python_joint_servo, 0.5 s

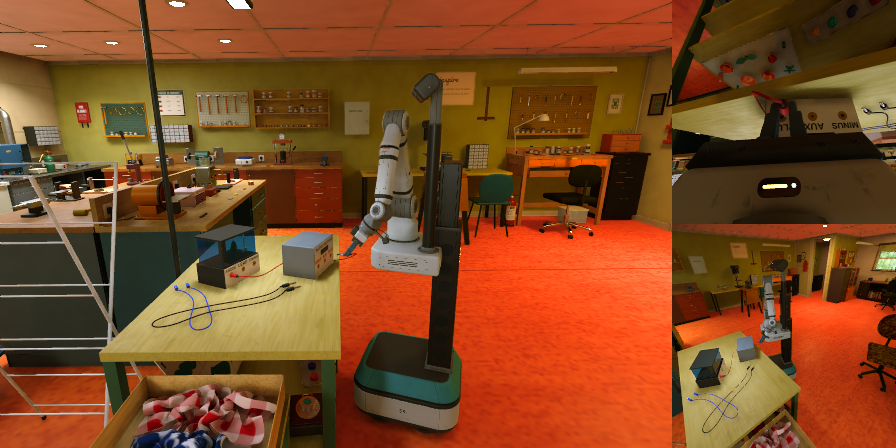R joints -84 17 143 -74 38 146, 229 325 66, 60 5 -80, -9 100 -1, 13. Torso joints 490. Base. Camera -207 1676 569, 33 -91 -26, -94 -34 -1
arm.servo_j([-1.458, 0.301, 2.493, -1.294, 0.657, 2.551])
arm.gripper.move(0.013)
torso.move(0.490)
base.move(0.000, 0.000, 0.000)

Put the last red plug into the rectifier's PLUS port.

arm.servo_j([-1.504, 0.400, 2.465, -1.319, 0.753, 2.731])
arm.gripper.move(0.000)
base.move(0.000, 0.000, 0.001)
